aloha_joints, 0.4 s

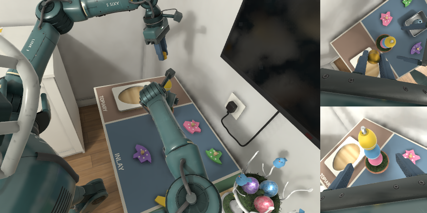R joints 107 -1 -99 83 -107 49 52, 519 194 195, 52 51 -68, 70 -71 0, 101. L joints 133 45 -118 72 -60 84 151, 559 301 313, 29 -19 -94, -77 -62 -11, 26. Torso joints 262. Base. Camera 228 -232 689, 38 57 -73, 89 -45 11
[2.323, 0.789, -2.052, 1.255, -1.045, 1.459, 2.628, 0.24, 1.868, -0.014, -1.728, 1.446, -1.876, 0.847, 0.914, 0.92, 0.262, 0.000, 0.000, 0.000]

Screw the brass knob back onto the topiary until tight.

[2.266, 0.542, -2.070, 1.027, -1.006, 1.707, 2.530, 0.00, 1.677, 0.097, -1.837, 1.578, -2.256, 0.620, 1.037, 1.00, 0.263, 0.000, 0.000, 0.000]
